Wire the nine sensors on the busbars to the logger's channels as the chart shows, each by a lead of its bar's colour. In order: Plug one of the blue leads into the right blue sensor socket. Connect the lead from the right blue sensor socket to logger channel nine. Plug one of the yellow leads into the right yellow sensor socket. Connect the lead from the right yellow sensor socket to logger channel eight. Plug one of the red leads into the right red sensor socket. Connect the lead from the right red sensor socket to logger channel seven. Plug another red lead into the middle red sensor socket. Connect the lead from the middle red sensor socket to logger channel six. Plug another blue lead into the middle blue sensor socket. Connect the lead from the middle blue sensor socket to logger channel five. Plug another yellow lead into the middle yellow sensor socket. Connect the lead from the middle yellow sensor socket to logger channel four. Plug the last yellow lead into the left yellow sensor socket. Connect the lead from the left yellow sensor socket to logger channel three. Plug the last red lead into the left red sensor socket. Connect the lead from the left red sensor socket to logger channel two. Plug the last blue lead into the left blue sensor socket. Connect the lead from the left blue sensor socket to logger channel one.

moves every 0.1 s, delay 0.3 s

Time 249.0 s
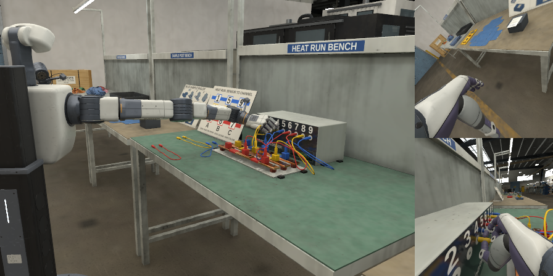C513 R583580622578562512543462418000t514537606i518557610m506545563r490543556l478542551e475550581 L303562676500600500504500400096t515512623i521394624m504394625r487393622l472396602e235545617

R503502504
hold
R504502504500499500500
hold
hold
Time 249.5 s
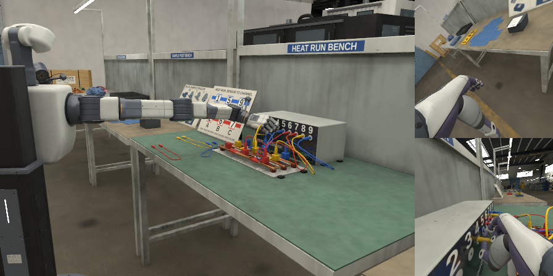C513 R583580622576563513543465417000t514537606i518557610m506545563r490543556l478542551e475550582 L303562676500600500504500400096t515512623i521394624m504394625r487393622l472396602e235545617

hold
R500502500t507522486i506477482m500500501l500499501
R499501499t505512493i503487490m500499505r500498504l501498502
Rt504500499i501500496m500498508r500496506l501499505
Rt503495501i500505498m500500506r500498505l501499505
R499499500t502494501i499505498m500500506r500499504l500499504
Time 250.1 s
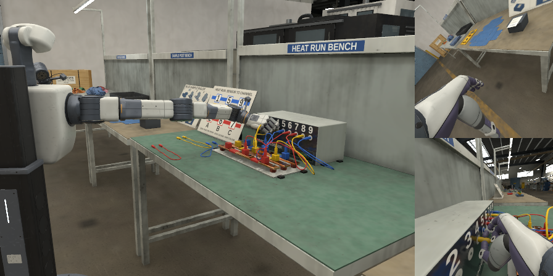C513 R583580622576563513543465417000t515537606i518557610m506544564r490542557l478541552e476549579 L303562676500600500504500400096t515512623i521394624m504394625r487393622l472396602e235545617

R497498500t501494501i499505500m500500502r500500504l500499503
R486490502500498501500t500498500i499502500m500500502r500500504l500499504
R471482506500496502500t500501500i500500501m500500502r500500505
R455484514499491505500r500501503
R445494523498486509500i500499500r500501501
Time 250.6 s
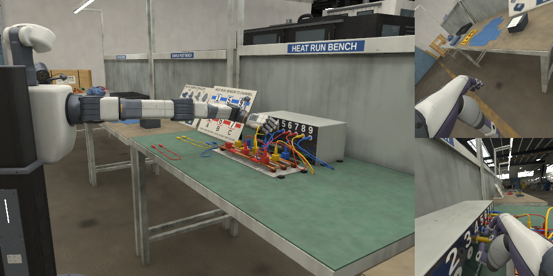C513 R580579622576564514545465418008t518530607i518563607m506543572r490540564l478539558e477548576 L303562676500600500504500400096t515512623i521394624m504394625r487393622l472396602e235545617

R442503530497482512500r500501499
R442508533496479513500r500500499
R442510534496476513500
R441511533496474513500
R442510533496472512500
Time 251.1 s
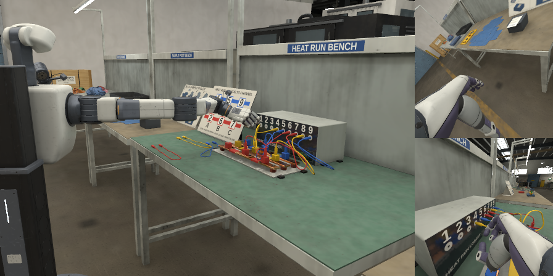C513 R553576634560575528568471433006t518532607i518563608m506543574r490541567l478539560e481545559 L303562676500600500504500400096t515512623i521394624m504394625r487393622l472396602e235545617

R442510534496471512500
R442510534496470511500
R442511534497469510500
R442511534497469509500
R442510534498469508500
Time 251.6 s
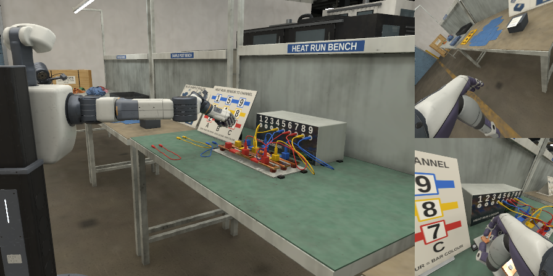C513 R522582652526587543596484475006t518532607i518563608m506543574r490540566l478539560e481544554 L303562676500600500504500400096t515512623i521394624m504394625r487393622l472396602e235545617

R441511535498470507500
R441511535499471506500
R442511535500472505500
R443511534500474504500
R446512532500478502500
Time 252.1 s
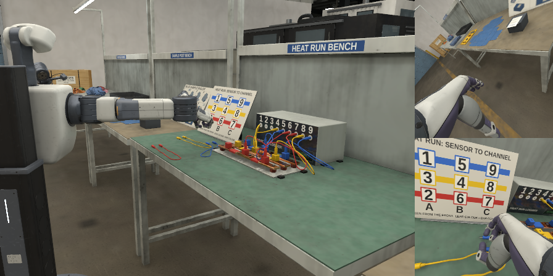C513 R491588669491590544596496528006t518532607i518563608m506543574r490540566l478539560e481545558 L303562676500600500504500400096t515512623i521394624m504394625r487393622l472396602e235545617

R453514528501482502500
R465519520501488502500
R479522512501493501500
R491516505
hold
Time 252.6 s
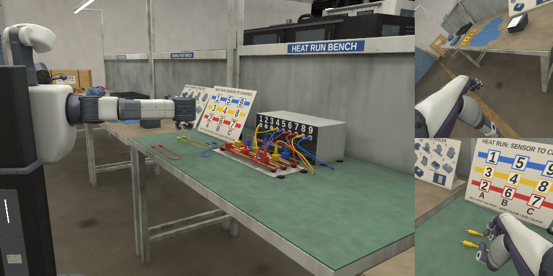C513 R465595684472589537580500560006t518532607i518563608m506543574r490540566l478539560e479547570 L303562676500600500504500400096t515512623i521394624m504394625r487393622l472396602e235545617

Re501494501
hold
hold
R500501500
hold
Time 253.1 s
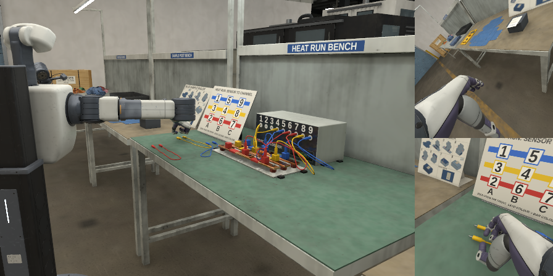C513 R462598685471588537578500562006t518532607i518563608m506543574r490540566l478539560e478547571 L303562676500600500504500400096t515512623i521394624m504394625r487393622l472396602e235545617

hold
R500507506500499500500
R501515512
R501520513500499500500
R501520510500499500500
R500517505
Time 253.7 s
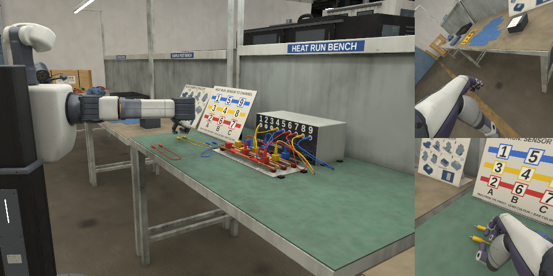C513 R462600686471588537578500563006t518532607i518563608m506543574r490540566l478539560e478548574 L303562676500600500504500400096t515512623i521394624m504394625r487393622l472396602e234545617

R500513502
hold
R500503500
hold
Rt499499500
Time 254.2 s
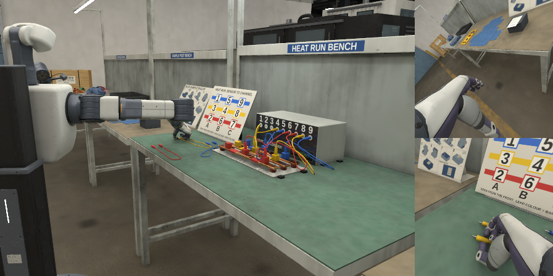C513 R462609690470588537577500563005t518532606i518562608m506543574r490540566l478539560e477550577 L303562676500600500504500400096t515512623i521394624m504394625r487393622l472396602e235545617

hold
Rt499504500i500495500
hold
hold
Rt500498500i500500501
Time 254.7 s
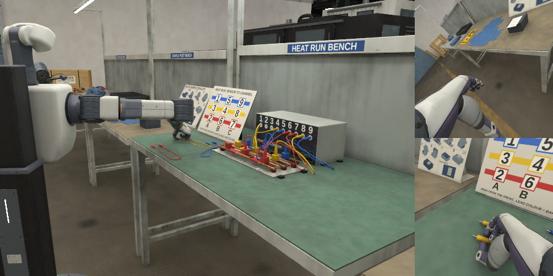C513 R462609690470588537577500563005t518532606i518562607m506543574r490540566l478539560e477550577 L303562676500600500504500400096t515512623i521394624m504394625r487393622l472396602e234545617

Rt500500499i500498499r500500499l501500499
Rt500502498i501496498m500500497r500500497l501500497
Rt500504498i501496498
Rt500505499i501496499m500500497r500500497l501500497
Ri500496499m500500497r500500497l501500497
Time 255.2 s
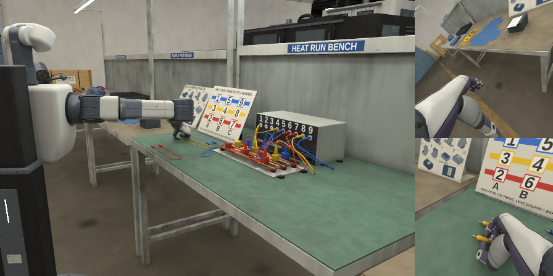C513 R462609690470588537577500563001t518534605i518558607m506543573r490540565l479539559e477550577 L303562676500600500504500400096t515512623i521394624m504394625r487393622l472396602e234545617

Rm500500497r500500497
Ri500495498m500500497r500500497l500500498
R501499500i501495498m500500497r500500497l500500498
R505486496499500499500
R512471490497499496500i501496499m500500497r500501497l500501498
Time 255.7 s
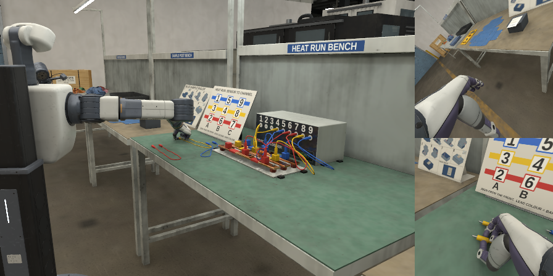C513 R462609690470588537577500563000t518536605i518557607m506543568r491540561l480539555e477550577 L303562676500600500504500400096t515512623i521394624m504394625r487393622l472396602e234545617

R524466479493497491500t500502499i500498499m500501498r499501499
R536472468489495485500m500501500r499502500l500501500
R544479461486493480500l500501501
R545484460484492478500m500500502r500501501
R544487461483492477500t501502499r500500501l500500501
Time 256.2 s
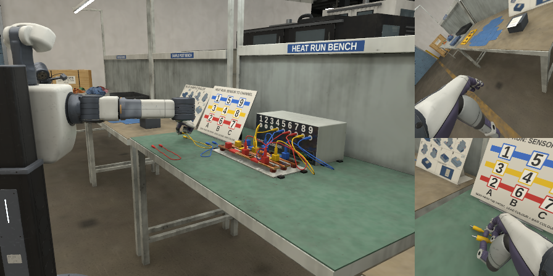C513 R472597682481594528575496566001t517535606i518558608m506544565r490541558l479540552e479546570 L303562676500600500504500400096t515512623i521394624m504394625r487393622l472396602e234545617

R542488462483492476500t501503499
R541488463483492476500t500502499
R540488464482492476500t500502499m500500501
R540489465482492476500r500500501e501502482
R540490464482492475500e502503480
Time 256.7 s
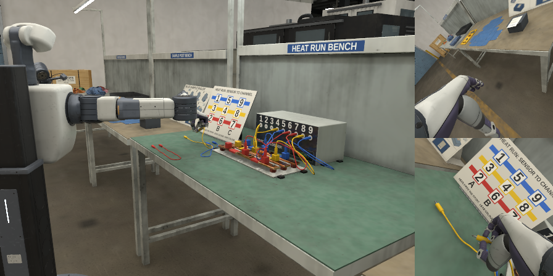C513 R496590661519598499561489578001t518535606i518558608m506544566r490542559l478540554e481544558 L303562676500600500504500400096t515512623i521394624m504394625r487393622l472396602e234545617

R541489463483492475500l501500501
R543488462483492476500
R544489461484493477500
R543490461484493478500
R541493463486494481500
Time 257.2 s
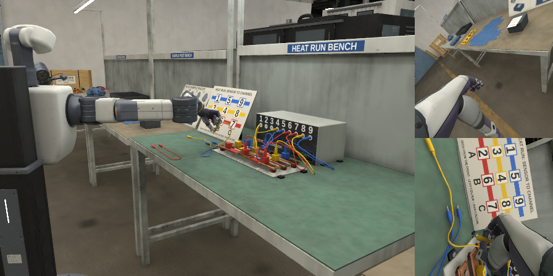C513 R519583641560577477544492589001t518535606i518558608m506544567r490542560l479540554e481544547 L303562676500600500504500400096t515512623i521394624m504394625r487393622l472396602e235546617

R536497467489495485500
R526506476494497490500
R515514486497498494500e499509489
R506512495i500498499
R502505499
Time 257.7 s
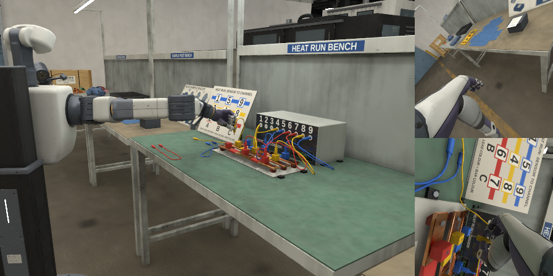C513 R539580624581550471534499594001t518535606i518558608m506544567r490542560l479540555e480541536 L303562676500600500504500400096t515512623i521394624m504394625r487393622l472396602e235546617

hold
hold
R500500500
hold
hold
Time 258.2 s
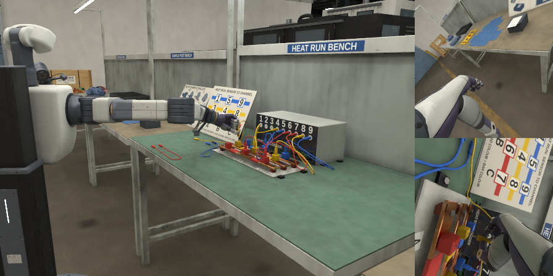C513 R541583622583547471533500594001t518535606i518558608m506544567r490542560l479540555e479543533 L303562676500600500504500400096t515512623i521394624m504394625r487393622l472396602e235545617

R499503500502500499500t501503499i501497499r500500499
R499506500504500499500m500500499l500500499
R500507499503500499500t501504499i501496499r500501498
R500505500m500500498l500501498
R500504500
R500503501
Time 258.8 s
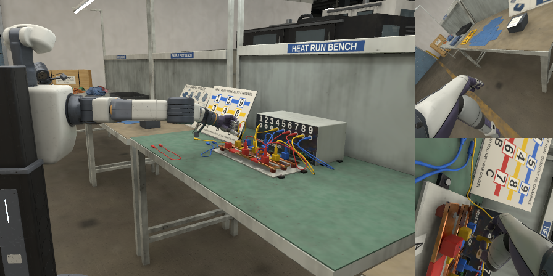C513 R541585622584547473533496594001t518535606i519557608m506544566r490542559l479540554e479543533 L303562676500600500504500400096t515512623i521394624m504394625r487393622l472396602e235545617

R500503500
R500503500
hold
Rt501505498i501495498m500501499r500500499l500500499
Rt501506497i501495497m500501498r500500498
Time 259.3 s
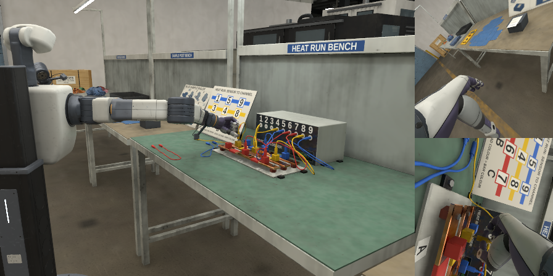C513 R541586622584547473533495594000t518535606i519557608m506544565r490542558l479541553e479543533 L303562676500600500504500400096t515512623i521394624m504394625r487393622l472396602e235545617

Ri501494497r500501498
Rt501507497i500493496
Rt502508496i501492496
R501503499t502514492i502487492m500500501
R501505499t503521487i504481487
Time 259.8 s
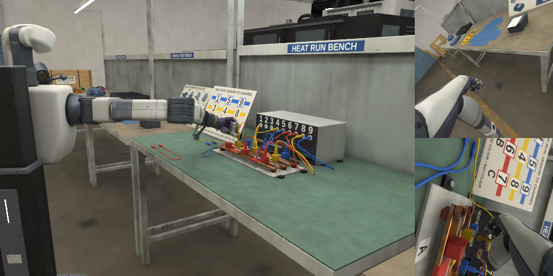C513 R541587622584547473533495594000t518536606i519557608m506545563r490543556l478541552e479543533 L303562676500600500504500400096t515512623i521394624m504394625r487393622l472396602e235545617

R501507498t504523485i504479484m500499500
R501508498i503478483m500500499
R501507499500499500500t505523484
R501508499500498500500i505478483
R501509499500496500500
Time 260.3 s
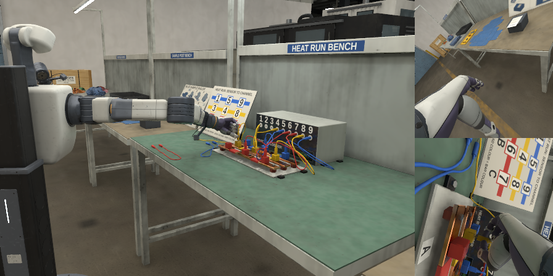C513 R541588622584547473533495594000t517537606i519557608m506545563r490543556l478541551e479543534 L303562676500600500504500400096t515512623i521394624m504394625r487393622l472396602e235545617

R501509499499495500500
R501509499499494501500
R501510499499493501500
R502509499499492500500
R501507499499493500500
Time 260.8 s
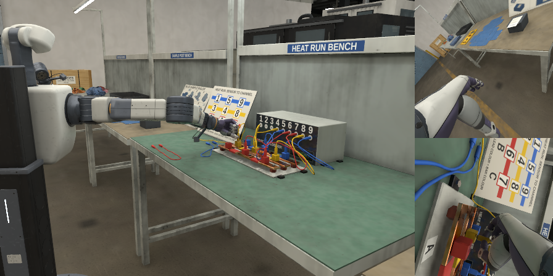C513 R541589622586547479527495596000t516537605i518557608m506545563r490543556l478541551e479543531 L303562676500600500504500400096t515512623i521394624m504394625r487393622l472396602e235545617

R501507499499494500500
R501508499499495501500
R501509499500496501500
hold
R501510500499498500500
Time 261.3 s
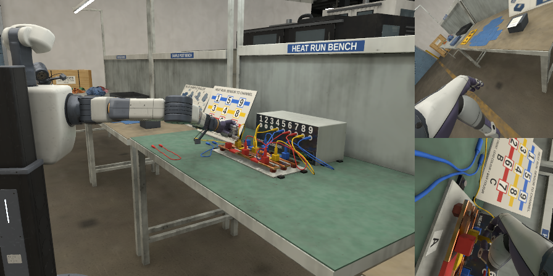C513 R541590622588546488516495599000t517537605i518558608m506545563r490543556l478541551e478542528 L303562676500600500504500400096t515512623i521394624m504394625r487393622l472396602e235545617

Rt506522486l500501499
hold
R501509500499500501500t504522485
hold
hold
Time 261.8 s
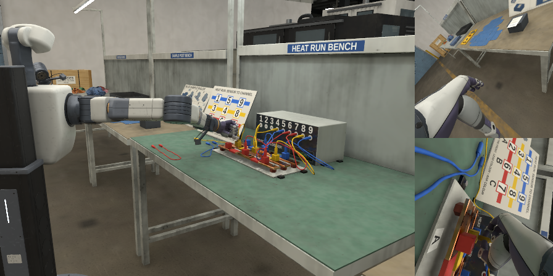C513 R541590622588546491513495599000t517537605i518558608m506545563r490543556l478542551e477542527 L303562676500600500504500400096t515512623i521394624m504394625r487393622l472396602e235545617

R502500501t504517490i504481488
R502498500t501506497i501493497
R502498500t500499500i500501500
Rt499497500i499503500
Rt499496500i499504500
